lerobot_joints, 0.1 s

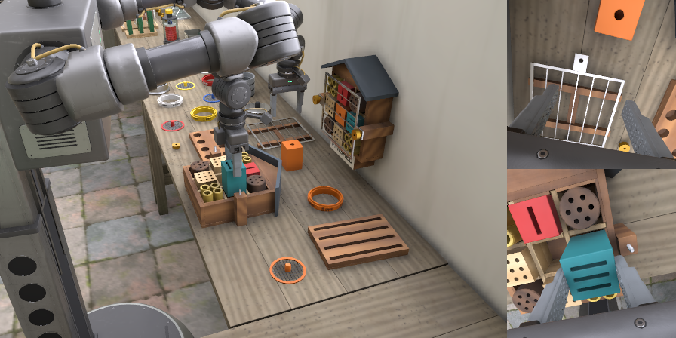R joints 102 -1 -116 110 -62 2 13, 413 -19 947, 0 0 -100, 11 -99 0, 51. L joints 98 19 -124 66 -65 19 52, 640 262 949, 0 0 -100, -100 -7 0, 74. Torso joints 794. Base. Camera 231 -1013 1585, 19 82 -54, 97 -23 0
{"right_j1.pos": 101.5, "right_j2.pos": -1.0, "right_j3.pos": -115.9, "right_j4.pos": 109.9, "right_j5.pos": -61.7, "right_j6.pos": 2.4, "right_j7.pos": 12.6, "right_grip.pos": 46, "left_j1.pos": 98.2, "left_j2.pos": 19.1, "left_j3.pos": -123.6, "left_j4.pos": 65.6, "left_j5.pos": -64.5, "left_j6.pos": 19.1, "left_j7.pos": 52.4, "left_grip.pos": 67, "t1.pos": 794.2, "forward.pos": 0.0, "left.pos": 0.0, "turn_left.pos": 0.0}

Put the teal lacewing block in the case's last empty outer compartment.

{"right_j1.pos": 100.6, "right_j2.pos": -1.2, "right_j3.pos": -116.5, "right_j4.pos": 109.4, "right_j5.pos": -61.4, "right_j6.pos": 1.5, "right_j7.pos": 12.2, "right_grip.pos": 38, "left_j1.pos": 98.2, "left_j2.pos": 19.1, "left_j3.pos": -123.6, "left_j4.pos": 65.6, "left_j5.pos": -64.5, "left_j6.pos": 19.1, "left_j7.pos": 52.5, "left_grip.pos": 67, "t1.pos": 794.3, "forward.pos": 0.0, "left.pos": 0.0, "turn_left.pos": 0.0}
